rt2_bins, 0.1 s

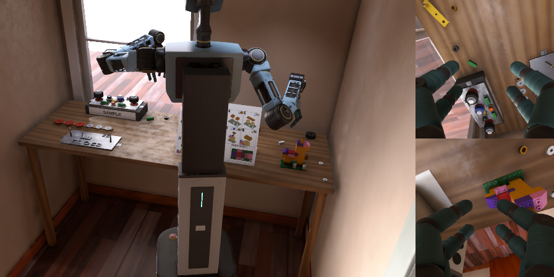R 115 -457 1015, -10 5 -99, -61 -79 3, 29, tips 18 -22 131, 19 23 131, -19 22 131, -19 -23 131. L 448 200 1127, 1 0 -100, -78 63 -1, 62, tips 18 39 131, 19 -39 131, -19 -38 131, -19 38 131. Base. Camera -1538 175 1904, 86 -12 -50, -11 -99 5

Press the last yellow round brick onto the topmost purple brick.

0 145 135 129 128 128 153 188 128 128 128 128 128 128 128 128 128 128 128 128 128 128 128 128 128 128 115 128 128 128 128 128 128 128 128 128 128 128 128 128 128 128
